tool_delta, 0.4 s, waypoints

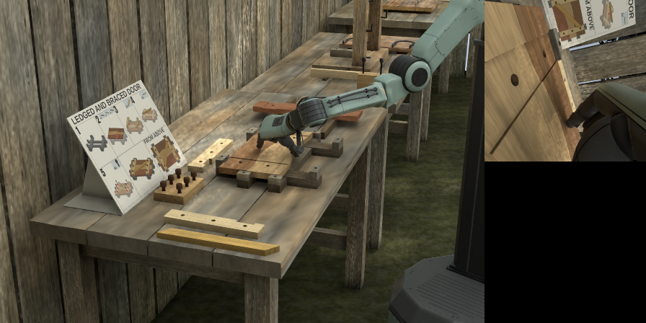R 98 812 2221, 12 76 64, -93 -14 34, 73, tips 19 -9 148, 20 114 152, 8 53 89, -13 49 79. Base. Camera 870, 0 36 93, 100 1 0

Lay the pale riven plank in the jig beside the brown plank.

R500496499500500500497t500503501i500506499m500500500r500500500 B500500500
